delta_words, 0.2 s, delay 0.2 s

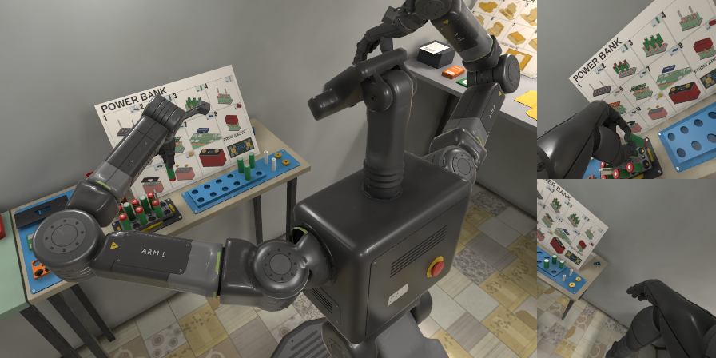R 263 422 879, 0 100 0, -56 0 83, 96, tips 15 -12 123, 21 106 124, 4 106 125, -13 107 122, -28 104 102. L -275 597 725, 0 100 0, 61 0 -79, 6, tips 15 -32 124, 16 -59 125, 7 -45 63, -10 -43 56, -22 -42 51. Base. Camera 761, -1 67 74, 100 2 0

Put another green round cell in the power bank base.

R left 1 up 1 L left 42 down 47 near 18 tipaway 0 close 6t501486496i502512495m500500500r500500500l500500500 B500500500
